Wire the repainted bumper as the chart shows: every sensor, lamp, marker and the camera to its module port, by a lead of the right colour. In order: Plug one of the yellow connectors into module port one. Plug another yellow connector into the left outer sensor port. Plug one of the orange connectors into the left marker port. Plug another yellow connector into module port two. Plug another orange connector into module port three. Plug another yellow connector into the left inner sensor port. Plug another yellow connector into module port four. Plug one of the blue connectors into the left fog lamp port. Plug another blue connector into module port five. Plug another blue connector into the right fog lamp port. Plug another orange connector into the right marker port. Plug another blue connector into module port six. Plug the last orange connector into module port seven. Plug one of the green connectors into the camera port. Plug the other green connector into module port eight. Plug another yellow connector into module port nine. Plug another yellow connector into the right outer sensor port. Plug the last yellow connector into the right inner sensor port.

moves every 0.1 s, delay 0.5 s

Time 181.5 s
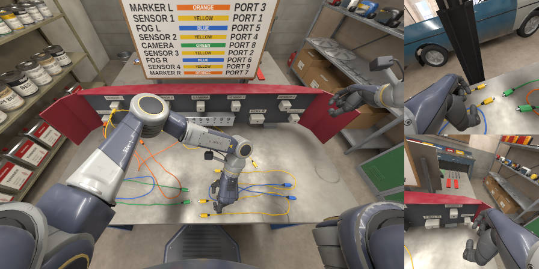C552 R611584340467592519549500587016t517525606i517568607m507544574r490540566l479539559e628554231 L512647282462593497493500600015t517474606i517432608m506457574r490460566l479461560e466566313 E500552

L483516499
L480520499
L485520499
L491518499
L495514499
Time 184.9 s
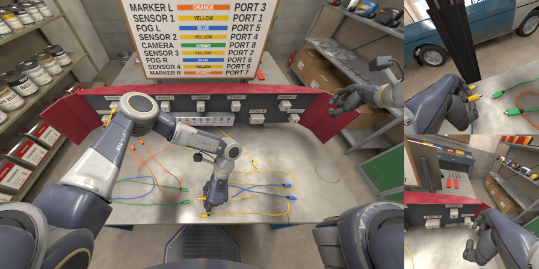C552 R610584340467592519549500587016t517525606i517568607m507544574r490540566l479539559e628554231 L504648282463593498493500600001t518466606i518442608m507456565r490460558l479460553e458564314 E500552

hold
hold
hold
hold
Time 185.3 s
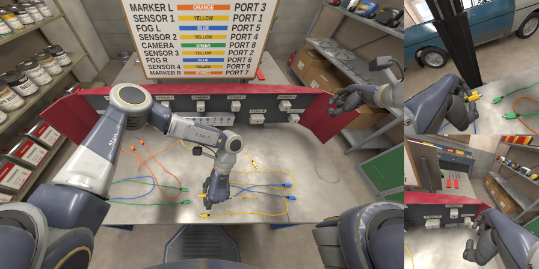C552 R610584340467593519549500587016t517525606i517568607m507544574r490540566l479539559e628554231 L504640282463593497493500600002t518466606i518442608m507456563r490458557l478459551e456560315 E500552

hold
L499498500500504500500
L500495501500508500500
L503491502500515500500
L504488503500521500500
L504485504501526500500
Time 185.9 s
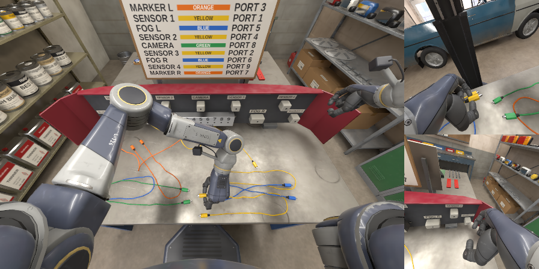C552 R610584340467593519549500587016t517525606i517568607m507544574r490540566l479539559e628554231 L504640282463593497493500600002t518466606i518442608m507455562r490458556l478458551e457560315 E500552

L504483505501529501500
L505482505500530501500
L504483505500530500500t501491496i502510495r500499500
L504483505501530500500t501492496i502509495
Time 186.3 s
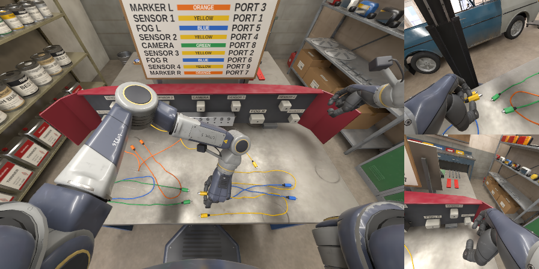C552 R610584340467593518549500587016t517525606i517568607m507544574r490540566l479539559e628554231 L505637283463593503510501600002t518466606i518442608m507455562r490458556l478458551e461559314 E500552

L504483505501529500500e522475488
L504483506501529501500e520473487
L503482506501530501500e516474487
L503483506501530500500e513472486
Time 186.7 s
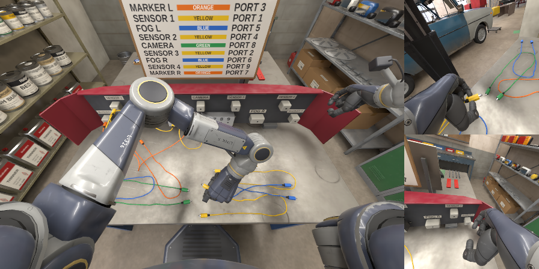C552 R610584340467592519549500587016t517525606i517568607m507544574r490540566l479539559e628554231 L507630287467593519551500586002t518466606i518442608m507455562r490458556l478458551e472554311 E500552

L503483506501529500500e507473488
L503483506500529500500e499487496
L503482506500529500500e494497502
L503483507501529500500e490499505
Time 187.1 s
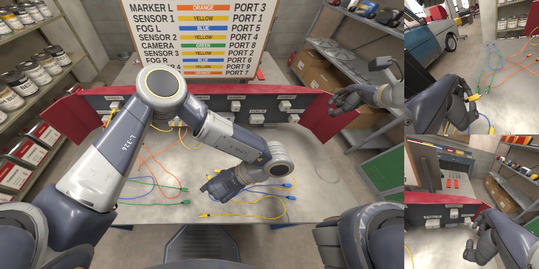C552 R610584340467593519549500587016t517525606i517568607m507544574r490540566l479539559e628554231 L510623290478592532583500555002t518466606i519442608m507455562r490457556l478458551e480545307 E500552

L503483507501529500500e490497504
L503483507501529500500e487494504
L503482507501530500500e483495505
L504483507501530500500e479495507
